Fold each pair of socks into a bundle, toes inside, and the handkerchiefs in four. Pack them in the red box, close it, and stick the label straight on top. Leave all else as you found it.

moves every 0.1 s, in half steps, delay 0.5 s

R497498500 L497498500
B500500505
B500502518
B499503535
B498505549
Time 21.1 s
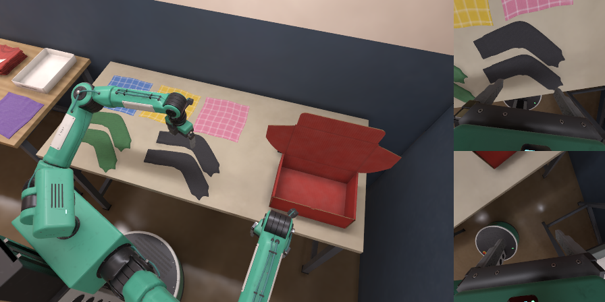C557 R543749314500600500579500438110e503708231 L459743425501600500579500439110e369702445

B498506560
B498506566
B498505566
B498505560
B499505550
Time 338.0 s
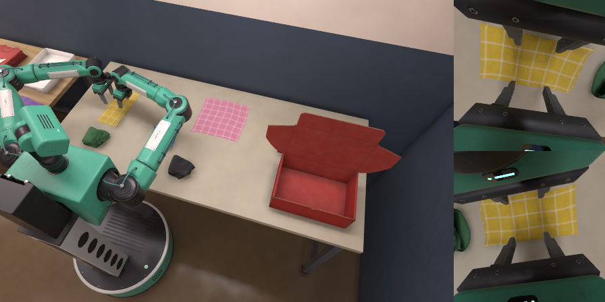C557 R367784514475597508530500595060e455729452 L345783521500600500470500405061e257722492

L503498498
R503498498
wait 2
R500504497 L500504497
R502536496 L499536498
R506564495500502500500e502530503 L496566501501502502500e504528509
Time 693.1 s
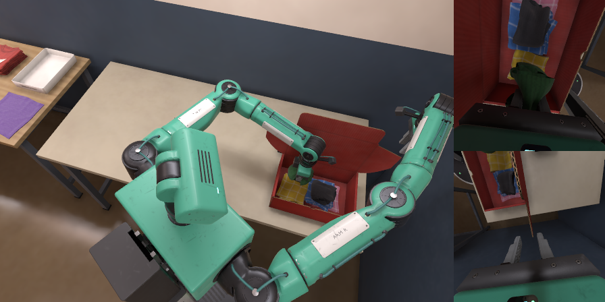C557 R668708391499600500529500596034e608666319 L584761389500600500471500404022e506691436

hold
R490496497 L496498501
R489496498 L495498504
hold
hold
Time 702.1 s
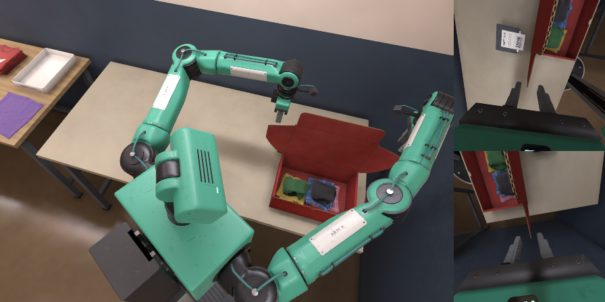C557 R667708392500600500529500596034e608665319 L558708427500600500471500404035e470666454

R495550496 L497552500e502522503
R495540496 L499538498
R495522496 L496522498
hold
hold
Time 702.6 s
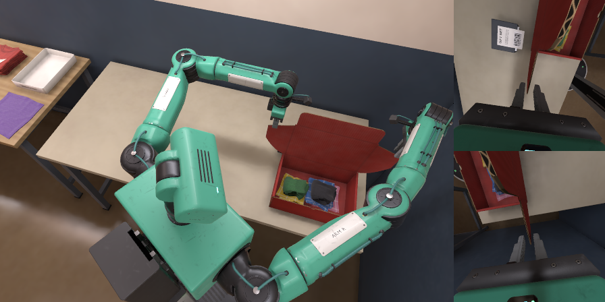C557 R669722391500600500530500596014e610672318 L556721427500600500470500405014e468672456

R498496497502500499486 L499498498500500500486
hold
hold
hold
R496498498
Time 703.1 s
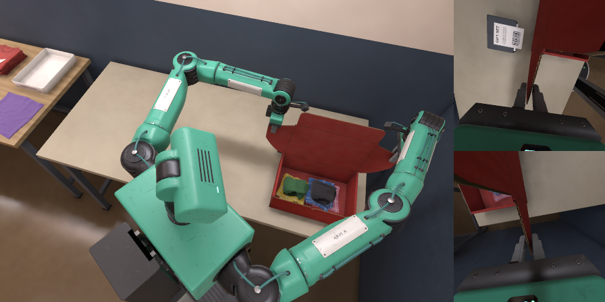C557 R669729391499600500530500595014e612675317 L556729427500600500470500405014e468676457

R496498498500500500500
hold
hold
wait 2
R496498495
R498498494
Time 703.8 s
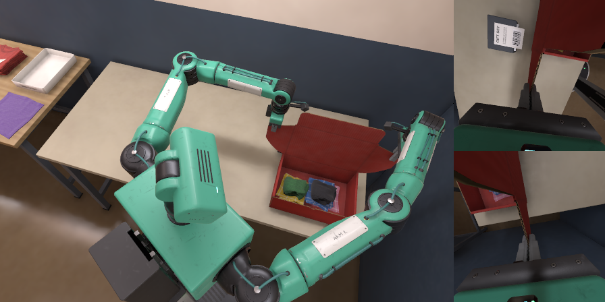C557 R669729391500600500530500595002e612675317 L556729427500600500470500404002e468676457

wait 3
R493498488500514500500 L496498488500486500500
R490496477500530500500 L494498479500470500500
R488496474500534500500e511488474 L494498475500464500500
R486496475500536500500 L495498474500464500500
R484496479498536501500 L496498475500464500500
R483496480498536501500 L498498477498464501500e514494495
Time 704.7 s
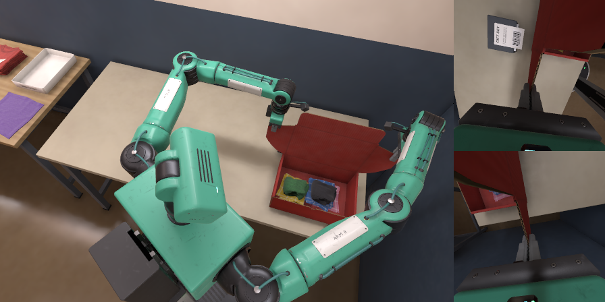C557 R669729391500600500530500595002e612675316 L556729427500600501470501405002e468676457

R480496480498538501500 L499498476500464500500e514494495
R480496480498538501500 L499498476500464500500e514496495
R480496480498536501500 L502498476500464500500e515494494
R480496483498536501500 L505498476500464500500e520498493
R479496486498536501500 L506498478500464500500e520500493
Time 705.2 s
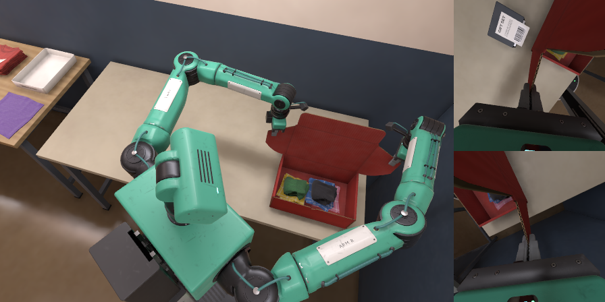C557 R667729386500600501557499582002e616672306 L555729421500600501501501400002e469675456

R478496487498536501500 L507500480500464500500e521500492
R476496488498536501500 L507500480500464500500e523498490
R476496488498538501500 L508498481503464500500
R476496491498538501500 L511498482503464500500
R476496491498536501500 L511500482500464500500
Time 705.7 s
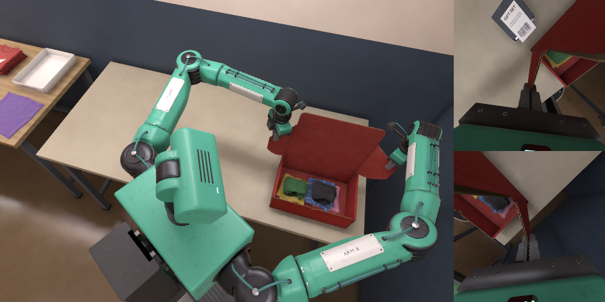C557 R662729381500600501581500559002e618669298 L556729415500600500533500406002e472673455

R475496494498536501500 L512500483502462499500
R476496495498538501500 L514500485503462500500
R475496496498538501500e498492507 L515498486501464502500
R475496496498538501500e496490505 L515498486503464500500
R474496499498538501500e496494508 L514500489503462500500e523488488
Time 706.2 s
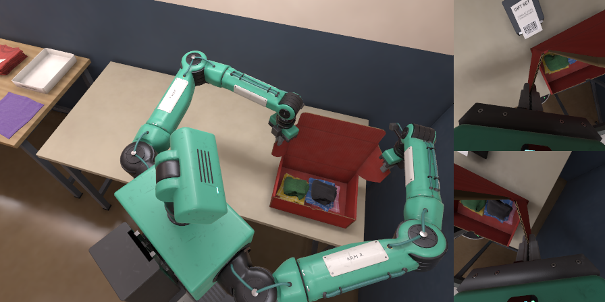C557 R657729378500600501596499528002e619667292 L560729410500600500562500422002e477672453

R476494501498538501500e497494510 L516500491503462500500
R477494502497538502500 L517500492503462500500
R478496504498538504500 L517500492503462500500
R478496504500538503500 L516500495503462500500
R479496506498536501500 L515500496503464500500
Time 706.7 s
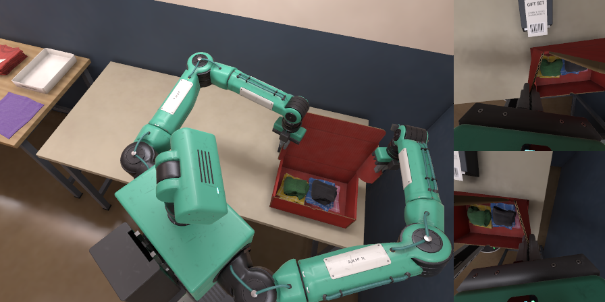C557 R650729378501600501600499496002e619665289 L564729406500600499584500446002e483672450

R487496502500524503500 L507500500503478500500
L500500503503490500500
hold
hold
hold
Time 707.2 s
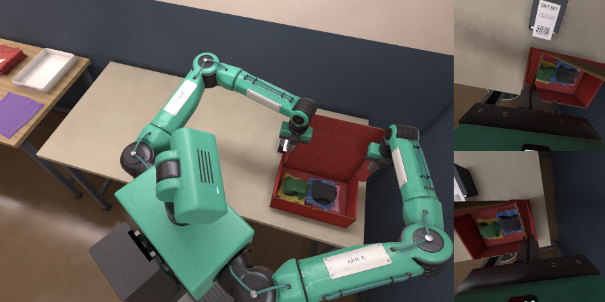C557 R644729379501600501593499464002e619663289 L570728403500600499597500477002e488670447

hold
R497504482509504498500 L489508486513498498500
R492512469519504496500e511506434 L487516470525498494500
R492516459526502495500e512510419 L486522461530498493500
R492518459526502495500 L484524465530500493500
R492522463525500494500 L482526469530500493500
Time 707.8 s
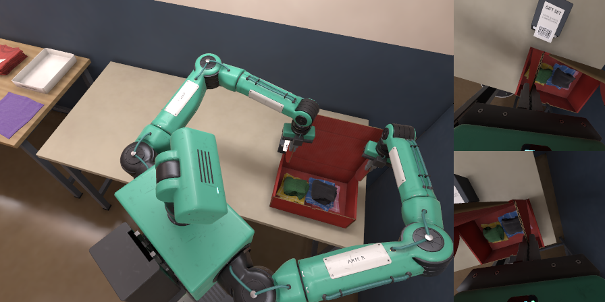C557 R643729380501600501590499456002e619662289 L572728403500600499599500486002e489670446

R495522466524498495500 L480528473530502493500
R495524466524498495500 L479530476528502494500
R495526466524498492500 L479532476530502493500
R496528468524496492500 L479534476530504493500
R500530470524494492500 L479534478529506496500e543492458
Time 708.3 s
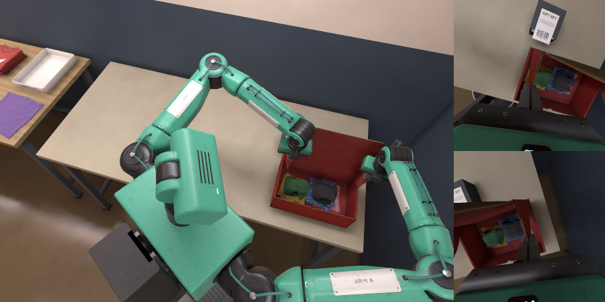C557 R640734372508597522590503456002e621664272 L570733395507598520599496484002e494666442

R500530473522496493500 L481534482529504496500
R500528477520496493500 L482532483526502495500
R500526480520498493500e491522462 L482532486525502494500
R498524481518498494500 L484532489524502495500
R500514487 L488520494515498496500
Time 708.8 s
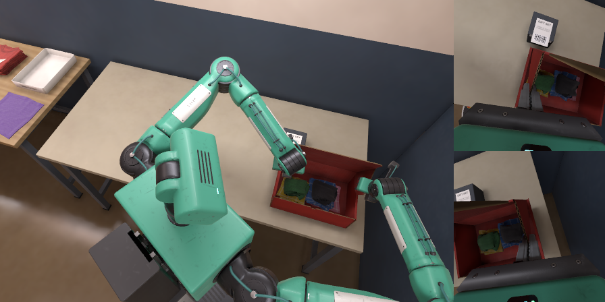C557 R639742364515588545593503463002e621672251 L566741387514589543597495477002e503663434

R501504494502502503500
L492502503503496498500
hold
hold
hold
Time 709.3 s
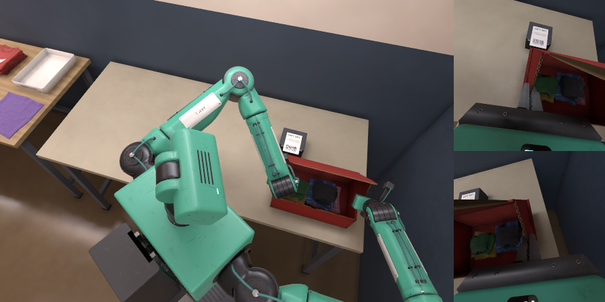C557 R638750359520576562595501468002e618679237 L564749383520578560596497472003e514663423

hold
L492500503503498498512
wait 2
L498498501502498499500
L497498500
L493484488
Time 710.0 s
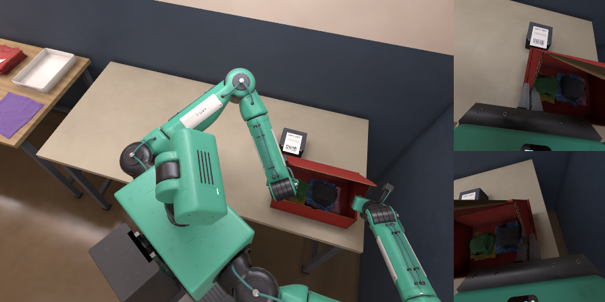C557 R638751359520576562595502468002e618680236 L564750383520577560596497472003e515664422

L487466470
L483454458
L484454455
L478468471497506500500e497478492
L471486494494516499504
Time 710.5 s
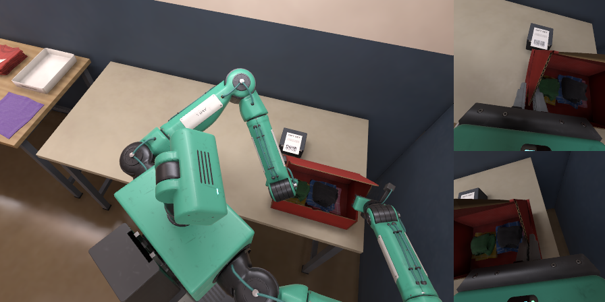C557 R639750358519577561594503467002e618680237 L563750383519577561596497473015e515664422

L458500511493522500500
L446504518492524499500
L446502518493524498500
L452500513493524498500
L468500511496526498500
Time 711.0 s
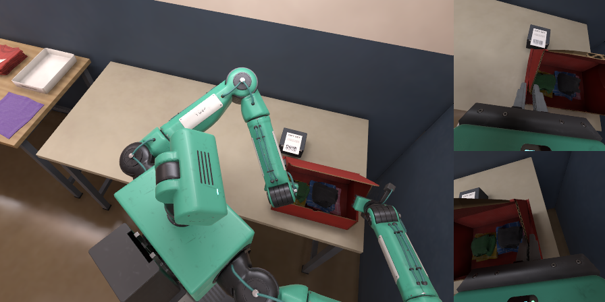C557 R639750358519577561594503467002e618680237 L560741374521577560596497471015e516658418

L484500509499530498503
L493498510500532497500e462490526
L498498514501532494500e457490530
L499498518501532494500e452496533
L500498520501532494500e448496534
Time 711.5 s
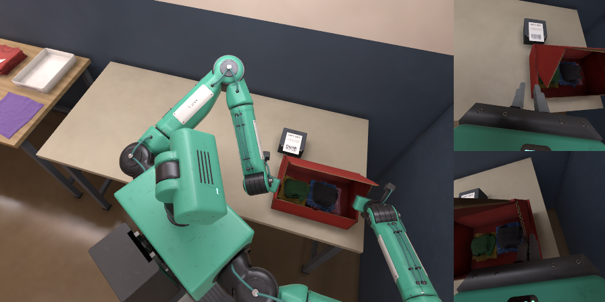C557 R639750358519577561594503467002e618680237 L548741377534580549587493451019e505657430

L502498519501532494500e446500535
L502498519501532494503e442504536
L500498517501532494500e441504534
L501498514501532494500
L502498513501532494500
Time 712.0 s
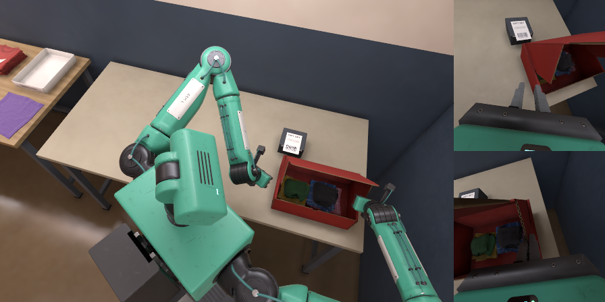C557 R639750358519577561594503467002e618680236 L547741381550578537569491428022e494654438

L502498509502532493500
L500496507506530491500
L501494504509526488500e463508518
L501494504512524486503
L500492503512524483500
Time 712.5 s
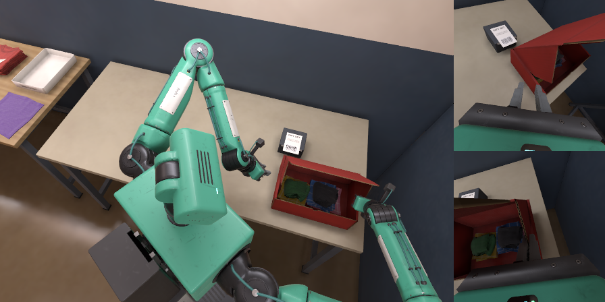C557 R639750358519577561594503467002e618680236 L548741386563575521543489410025e479655447

L500490503512524483500e468514514
L500488503511524484500e467510510
L500488503511524484500e462512513
L500486503512526483500
L500486500512526483500
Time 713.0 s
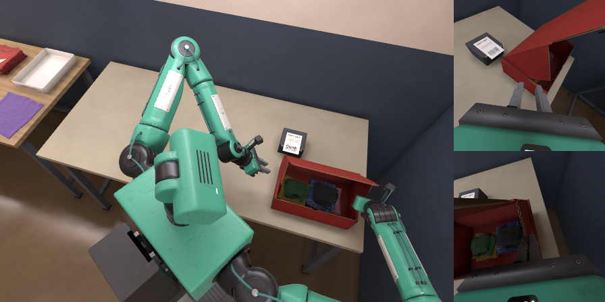C557 R639750358519577561594503467002e618680236 L549740388573568508517494402028e467657453

L499486498512524483500
L499484498512524483500e458526514
L499484498511524484503
L499484498511524484500
L499482498512524483500
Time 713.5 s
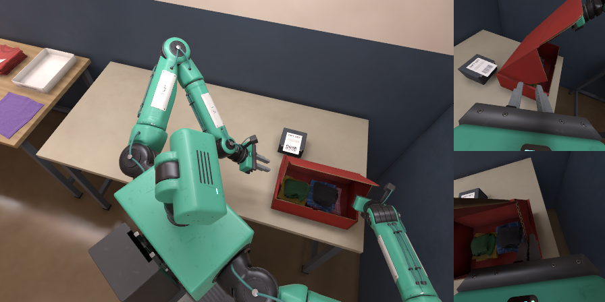C557 R639750358519577561594503467002e618680236 L549737389583556497494505400028e458661456

L500480497514520479500
L501478494515514476500
L504476492515510474500
L506472491514508472500e492536506
R497498500 L508468487514508472503e498534504
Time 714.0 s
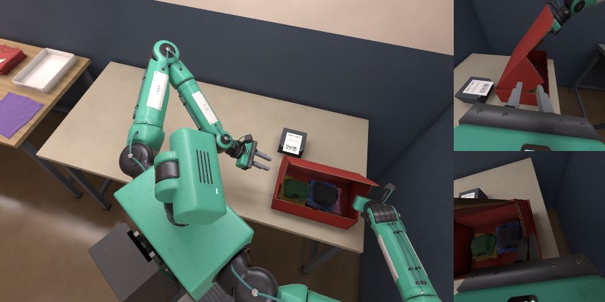C557 R639750358519577561594503467002e618680236 L550733388588545483473518406031e447666459

L508466484516508471500e502532503
L510466483516508471500e505532504
L510464480517508472500e508528504
L510462480515508474500e510528500
L509460478514508472500e511522502
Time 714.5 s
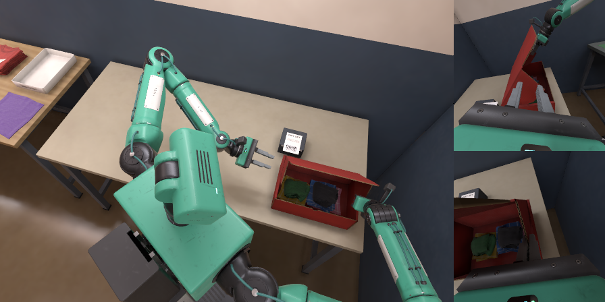C557 R639750358519577561594503467002e618680236 L551728387593528477467538414031e441675461

L505472484510506480500
hold
L497498500500500497500
hold
hold
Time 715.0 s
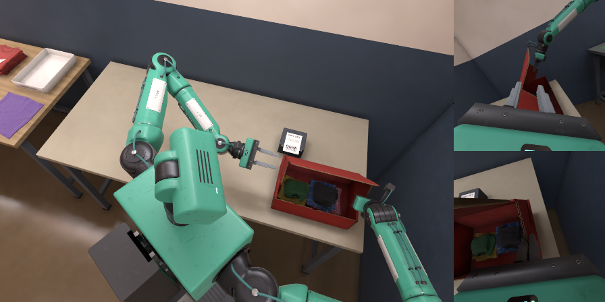C557 R639750358519577561594503467002e618680236 L554718382596507472473559423034e443682462

L533496490500500500497
L562494483
L561494482500500500497e573486490
L539496488e547488492
L515496494500500500497e522494496
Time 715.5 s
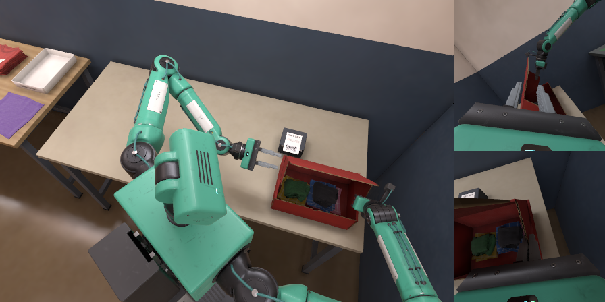C557 R639750358519577561594503467002e618680236 L555715380595500470477564427034e444684462

Le506502498
L494498499500500500497
hold
L497498500502500499497
hold
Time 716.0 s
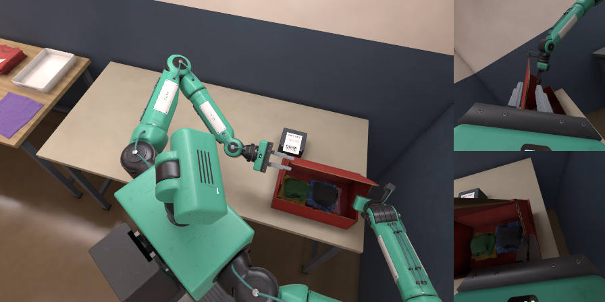C557 R639750358519577561594503467002e618680236 L567714377595500470477564427028e458682460

L497498500500500500497
hold
L497498500500500500497
hold
L497498500500500500497
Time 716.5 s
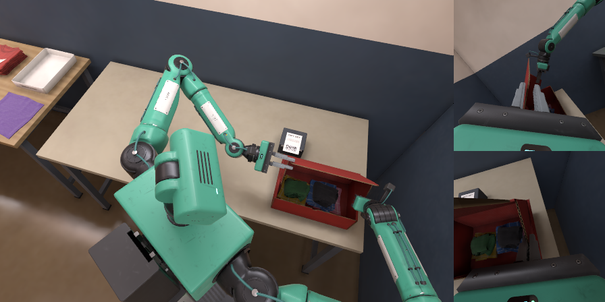C557 R639750358519577561594503467002e618680236 L567714377595500470477564427019e459682460

hold
L496498498500500500497
hold
L498500497500500500497
hold
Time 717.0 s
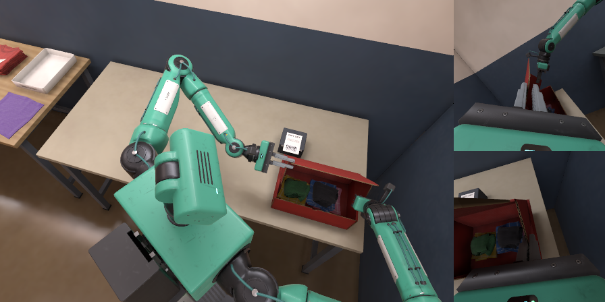C557 R639750358519577561594503467002e618680236 L568714377595500470477564427013e459682460

L497500500
L497500500500502500506
hold
hold
hold
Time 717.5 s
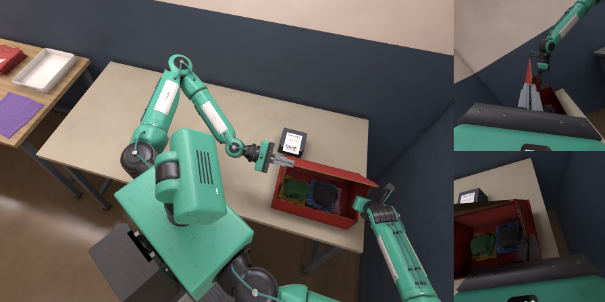C557 R639751358519577561594503467002e618680236 L568714377595500470477565427002e459682460

hold
R496496501500500500512 L497500500498500501504
hold
R497498500
hold
R495492494
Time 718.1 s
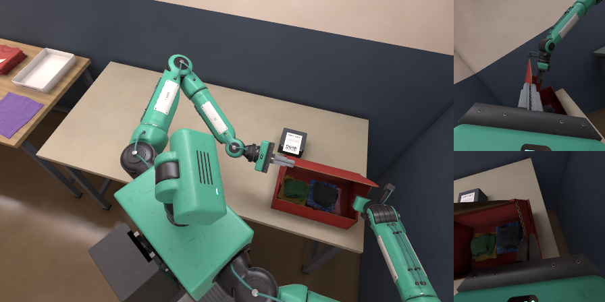C557 R639751358519577561594503467002e618680236 L568714377595500470477565427002e459682460

R489478478
R485462464
R482452456
R491452454498498501500 L497500500503500500500
R516462461494496499500 L496502498509500498500
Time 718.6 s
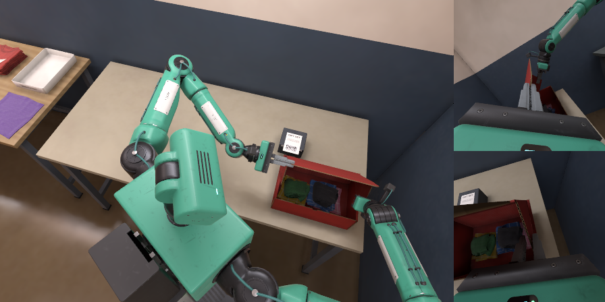C557 R639750358519577561594503467014e618680236 L568714377595500470477565427002e459682460

R539470468492494499500e492486486 L496504495512500496500
R551474472490494500500e498490497 L495506494515500496500
R546474475490496500505e501490504 L495508494518500494500
R527476482491498502500 L494510492522500493500
R513470490493498500500 L494512492527500492500
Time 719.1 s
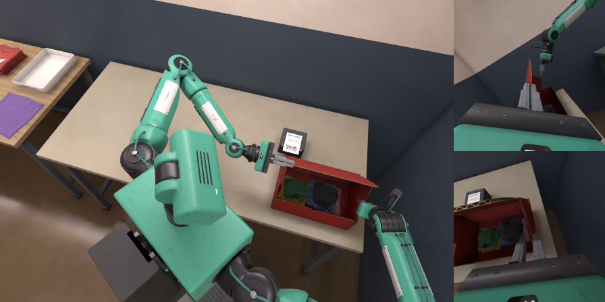C557 R637740348519577561595503467014e613680225 L567714377595500470477566428002e459682460

R505470494493500500503 L494514489528500491500
R502470496494500502506 L494514489528500491500e527488490
R502470496496500501500 L493516488528500491500e527484492
R500472497496500501503 L494516489530500493500
R494474499494500502500 L494516489531500492500
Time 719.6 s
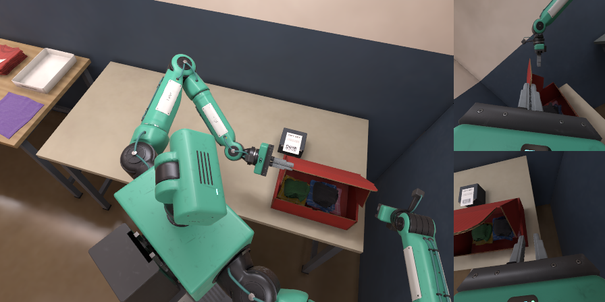C557 R648734342516582555596501471019e611678223 L567716375595500470481578440002e462680459

R492476503493500500503 L493516490531500492500
R492474506493500500500 L493516490530500490500
R490476507494500502504 L493520490530500490500e518512494
R489482508494500502500 L494520489530500490500e510524500
R486486508494500502503 L494520492531500492500e506524501
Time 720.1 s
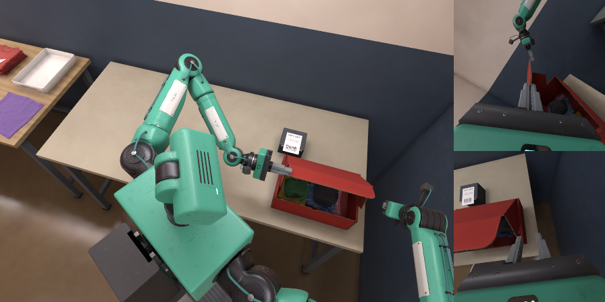C557 R649726340515585551596501471028e611676224 L566721372595500470488591461002e468678457

R483488510496500501500 L494520492531500492500e509518498
R478492511496500501503 L494520492531500492500e506524498
R471492514496500501500 L494522492532500489500e503532500
R466492518496500501504 L495522494532500489500e506530498
R464496519496500501500 L495522494531500492500e509520496
